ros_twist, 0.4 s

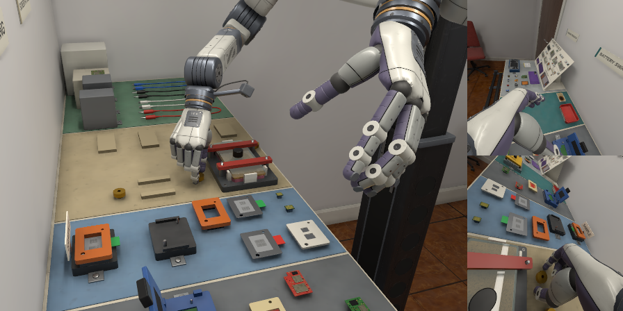R 445 -28 19, -1 0 -100, 54 84 0, 21, tips 15 22 125, 15 72 126, 6 43 74, -10 40 66, -22 39 60. L 447 428 306, 70 -12 -70, -3 -99 13, 96, tips 15 12 123, 21 -106 124, 4 -106 125, -13 -107 122, -28 -104 102. Base. Camera 674 750 480, -33 -83 -46, -93 36 3

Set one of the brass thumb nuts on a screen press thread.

right_twist: {linear: {x: 0.000, y: 0.000, z: -0.005}, angular: {x: 0.00, y: 0.00, z: 0.00}}
right_gripper: {position: 0.019}
right_thumb: {thumb_x: 0.001, thumb_y: 0.008, thumb_z: 0.000}
right_index: {index_x: 0.001, index_y: -0.008, index_z: -0.001}
right_middle: {middle_x: 0.000, middle_y: 0.000, middle_z: 0.000}
right_ring: {ring_x: 0.000, ring_y: 0.000, ring_z: 0.000}
right_little: {little_x: 0.000, little_y: 0.000, little_z: 0.000}
left_twist: {linear: {x: 0.000, y: 0.000, z: 0.000}, angular: {x: 0.00, y: 0.00, z: 0.00}}
left_gripper: {position: 0.096}
left_thumb: {thumb_x: 0.000, thumb_y: 0.000, thumb_z: 0.000}
left_index: {index_x: 0.000, index_y: 0.000, index_z: 0.000}
left_middle: {middle_x: 0.000, middle_y: 0.000, middle_z: 0.000}
left_ring: {ring_x: 0.000, ring_y: 0.000, ring_z: 0.000}
left_little: {little_x: 0.000, little_y: 0.000, little_z: 0.000}
cmd_vel: {linear: {x: 0.000, y: 0.000}, angular: {z: 0.000}}
